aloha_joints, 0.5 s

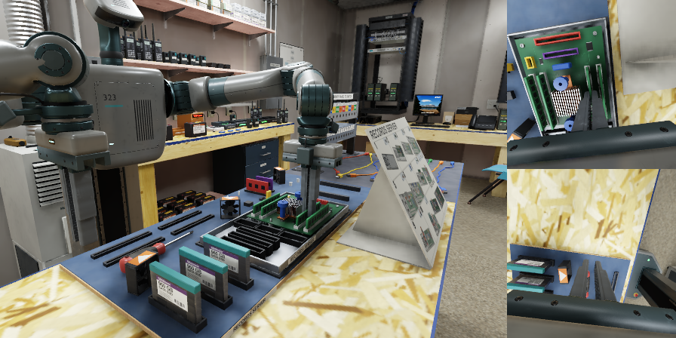R joints 87 58 -75 120 -86 101 -30, 509 -305 108, 0 0 -100, -100 -5 0, 13. L joints 100 26 -106 87 100 -79 -29, 670 136 51, 0 0 -100, 100 6 0, 3. Torso joints 633. Camera 993 -475 325, -61 75 -24, 78 63 0
[1.752, 0.460, -1.857, 1.514, 1.746, -1.375, -0.502, 0.03, 1.510, 1.006, -1.315, 2.102, -1.494, 1.761, -0.523, 0.11, 0.633]

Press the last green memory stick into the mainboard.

[1.751, 0.460, -1.856, 1.515, 1.745, -1.376, -0.500, 0.14, 1.511, 1.008, -1.314, 2.106, -1.493, 1.761, -0.520, 0.11, 0.634]
